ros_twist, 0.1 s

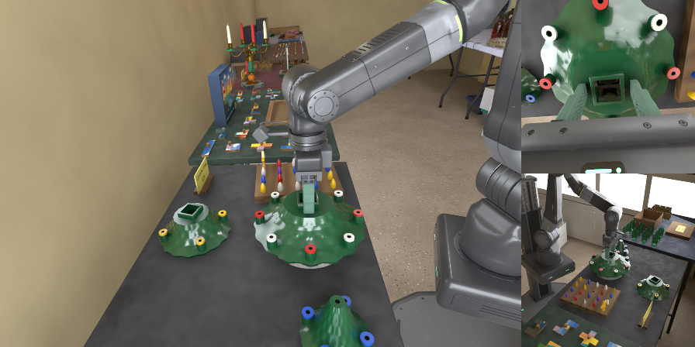R 451 164 121, 0 0 -100, 33 -94 0, 60. Base. Camera 300 649 478, 40 -77 -50, -90 -42 -9

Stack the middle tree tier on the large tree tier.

twist: {linear: {x: 0.006, y: -0.004, z: 0.064}, angular: {x: 0.00, y: 0.00, z: 0.00}}
gripper: {position: 0.060}
cmd_vel: {linear: {x: 0.000, y: 0.000}, angular: {z: 0.00}}
